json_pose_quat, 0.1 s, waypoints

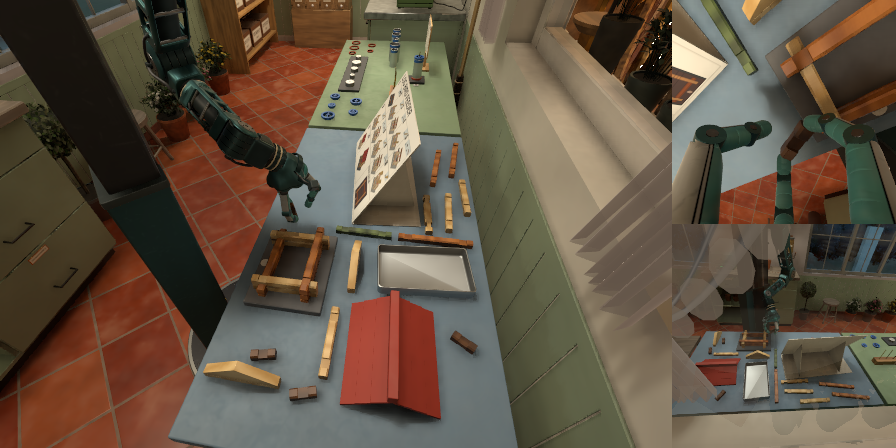R 186 -99 95, 14 -3 -99, -95 30 -14, 47, tips 0 -25 149, 30 18 152, -31 18 152. Base. Camera -83 -674 666, 39 58 -71, 82 -58 -3
{"arm": {"position": [0.186, -0.099, 0.095], "rotation": [0.047, -0.591, 0.804, -0.052], "gripper": 0.047, "thumb": [0.000, -0.025, 0.149], "index": [0.030, 0.018, 0.152], "middle": [-0.031, 0.018, 0.152]}, "base": [0.000, 0.000, 0.000]}

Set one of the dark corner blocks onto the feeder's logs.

{"arm": {"position": [0.144, -0.118, 0.093], "rotation": [0.009, -0.414, 0.907, -0.077], "gripper": 0.032, "thumb": [0.000, -0.024, 0.148], "index": [0.015, 0.009, 0.146], "middle": [-0.015, 0.009, 0.146]}, "base": [0.001, 0.000, 0.000]}
